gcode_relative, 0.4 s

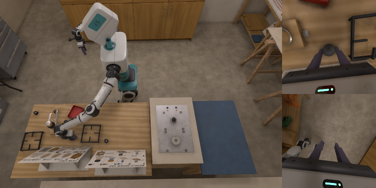R 400 -250 978, -1 0 -100, 12 -99 0, 50. L 474 611 819, -1 0 -100, -100 4 1, 56. Base. Camera -147 975 2258, -1 -47 -88, -100 5 -2

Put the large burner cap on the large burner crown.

T2 G91 G1 X-8.8 Y6.4 Z44.8 A0.1 B0.1 C-0.3 S46.1
